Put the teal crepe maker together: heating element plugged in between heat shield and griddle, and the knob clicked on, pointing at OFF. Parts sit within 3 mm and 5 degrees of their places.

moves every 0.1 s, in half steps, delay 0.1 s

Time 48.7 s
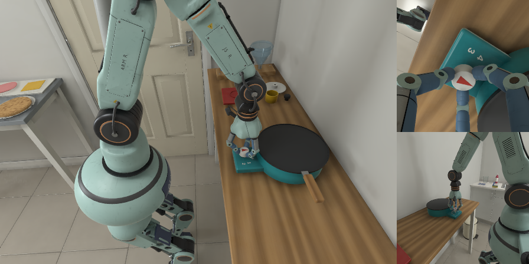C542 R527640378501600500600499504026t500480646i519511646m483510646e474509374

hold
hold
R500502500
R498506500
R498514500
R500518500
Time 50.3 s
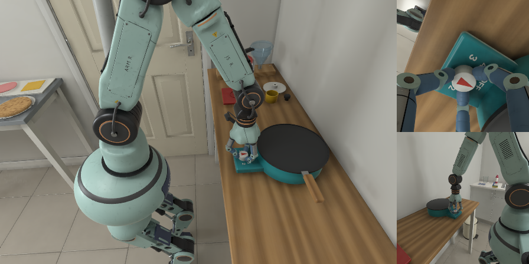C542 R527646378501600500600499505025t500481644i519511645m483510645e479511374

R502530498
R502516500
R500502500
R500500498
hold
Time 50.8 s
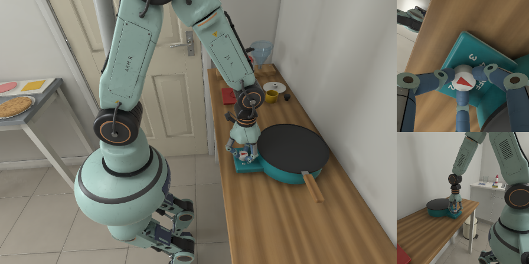C542 R527646378501600500600499505025t500480644i519511645m483510645e478511374

hold
R502498498
R500494500
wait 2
Rt500528484i464480473m535480473
Rt500510496i486492494m514492494
Rt500499500i501500500m499500500
R500496498t500497500i502501500m498501500
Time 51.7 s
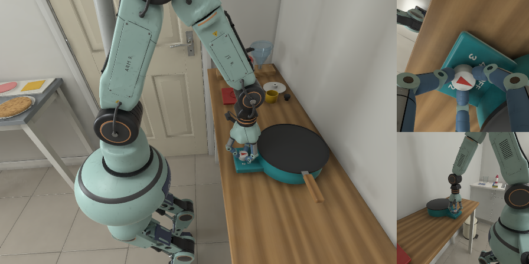C542 R527646378501600500600499505026t500480645i519511646m483510646e478511374

Rt500496499i503502499m497502499
Rt500481501i514509500m483510500
Rt500476502i522513500m478513501
Ri517510501
Ri509505500
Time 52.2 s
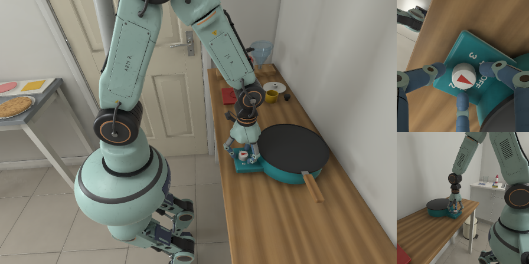C542 R527645378501600500600499505060t500461646i533519646m468518646e477511374

Rt500497500
R500498500
R500480500
R500458500
R496444501500500498500
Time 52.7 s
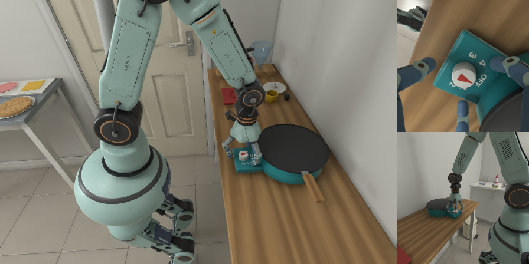C542 R527643378501600500600499505079t500452647i542524646m459524647e476510374

R492442501499500496500
R484438500500500488500
R476434499502500482500
R469430498501500478500
R467434498501500476500
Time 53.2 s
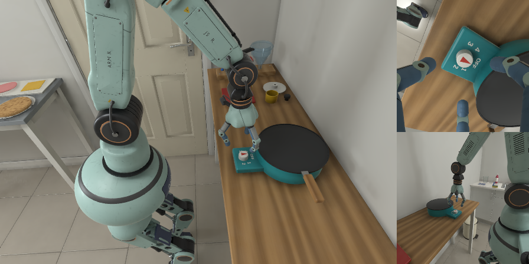C542 R524627378510600501599490505080t500452647i542524646m459524647e456503373

R474444499501500480500
R480460499500500486500
R490478499
hold
hold
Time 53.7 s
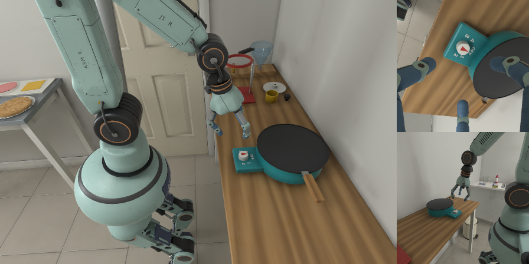C542 R518613378526597501596474505080t500452647i542524646m459524647e433500371

hold
hold
hold
hold
hold
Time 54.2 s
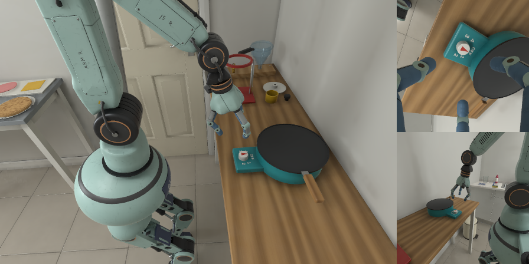C542 R518614378526597501597474505080t500452647i542524646m459524647e433500371

hold
hold
hold
hold
hold
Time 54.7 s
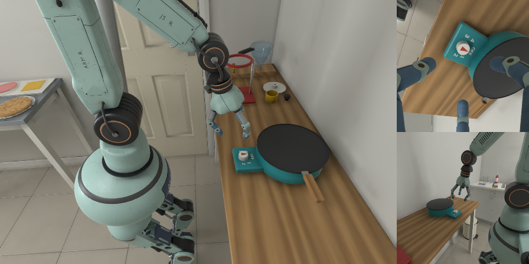C542 R518614378525597501597475505080t500452647i542524646m459524647e433500371

done
